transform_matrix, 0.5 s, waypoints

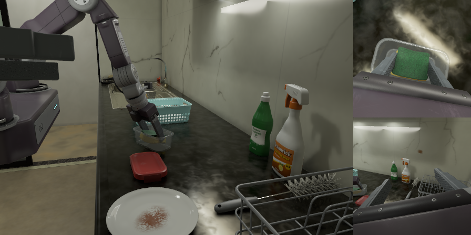R 248 -401 354, 96 27 -7, 28 -92 29, 110. L 477 137 43, 39 23 -89, 50 -86 0, 75. Camera 302 -736 377, 28 92 -29, 96 -28 2
right matrix: -0.015 0.282 0.959 0.248 0.294 -0.916 0.274 -0.401 0.956 0.286 -0.070 0.354; gripper: 0.110
left matrix: 0.772 0.503 0.389 0.477 0.448 -0.864 0.230 0.137 0.451 -0.003 -0.892 0.043; gripper: 0.075

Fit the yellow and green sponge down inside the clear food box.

right matrix: -0.016 0.282 0.959 0.248 0.295 -0.915 0.274 -0.401 0.955 0.287 -0.068 0.354
left matrix: 0.772 0.502 0.390 0.477 0.448 -0.865 0.228 0.137 0.452 -0.001 -0.892 0.029; gripper: 0.101
